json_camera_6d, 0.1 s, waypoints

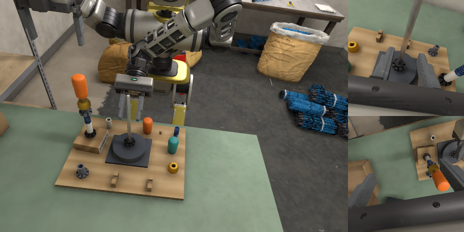R -299 -202 563, -12 71 70, 99 12 4, 110. L -130 -1 644, -10 95 -31, -99 -12 -5, 40. Base. Camera 607, 12 -71 -70
{"right": {"position": [-0.299, -0.202, 0.563], "rotation": [0.054, -0.696, 0.716, 0.991, 0.123, 0.045], "gripper": 0.110}, "left": {"position": [-0.130, -0.001, 0.644], "rotation": [0.083, -0.301, -0.950, -0.992, -0.117, -0.050], "gripper": 0.040}, "base": [0.000, 0.000, 0.000]}

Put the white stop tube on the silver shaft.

{"right": {"position": [-0.300, -0.202, 0.563], "rotation": [0.054, -0.696, 0.716, 0.991, 0.123, 0.045], "gripper": 0.110}, "left": {"position": [-0.202, -0.027, 0.737], "rotation": [-0.182, -0.131, -0.975, -0.902, -0.372, 0.218], "gripper": 0.040}, "base": [0.000, 0.000, 0.000]}
